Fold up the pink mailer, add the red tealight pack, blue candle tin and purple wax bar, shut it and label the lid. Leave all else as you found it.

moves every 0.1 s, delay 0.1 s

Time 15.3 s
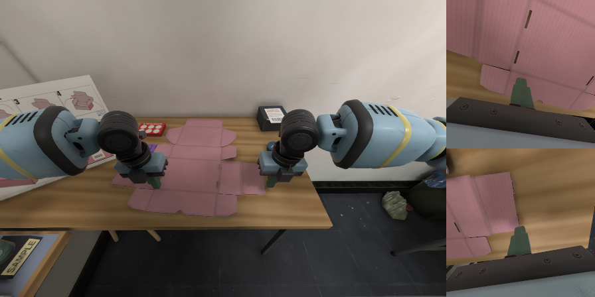C546 R538606312496600501600504501000e611543285 L447608310503600500600497501000e378545275 E499546

R503519494 L497519494
R500512499 L500512500
hold
R500502501 L500506501
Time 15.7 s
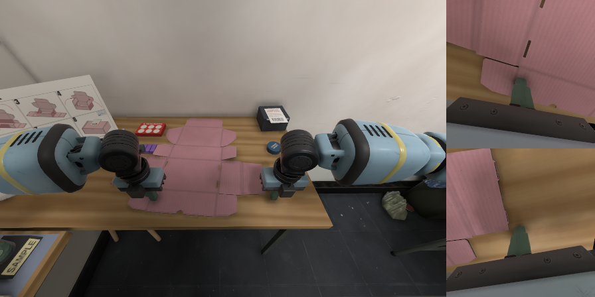C546 R540614308499600501600501500000e612546284 L444615306500600500600500500000e376548273 E499546

hold
hold
R500491501 L500494501
R497481500 L497484501
R483480496500501500500e489488508 L484481501500501500500
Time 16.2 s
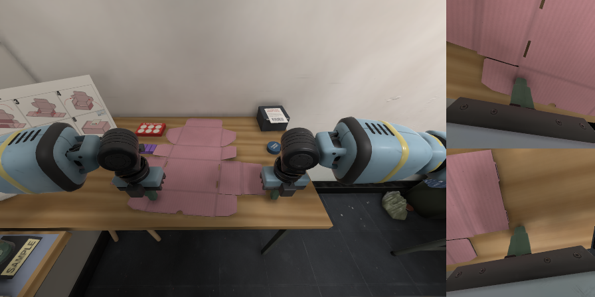C546 R540613308499600500600501501000e612546284 L444614306500600499600500500000e376547273 E499546

R468486491500503500500e476492516 L469486501500503500500
R458493488500504500500e467496520 L459493502500504500500
R456500488500504500500e463501520 L457500502500504500500
R463508490500504500500e465504517 L463508502500503500500
